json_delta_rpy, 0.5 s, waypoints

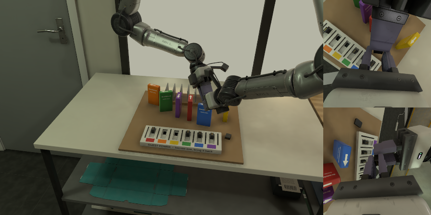R 70 35 174, 41 58 -71, 41 58 71, 11. L 87 60 154, -40 -58 -71, -82 57 0, 28. Base. Camera 887 405 692, -69 -49 -54, -57 82 -1

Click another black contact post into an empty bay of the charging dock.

{"right": {"position": {"x": -1.3, "y": -11.1, "z": 7.8}, "rotation": {"roll": -1.5, "pitch": -0.4, "yaw": 1.3}, "grip": 0.00}, "left": {"position": {"x": 4.0, "y": 9.6, "z": 8.9}, "rotation": {"roll": 0.2, "pitch": -0.5, "yaw": -0.5}, "grip": 0.40}, "base": {"forward": 0.0, "left": 0.1, "turn_left": 0.0}}
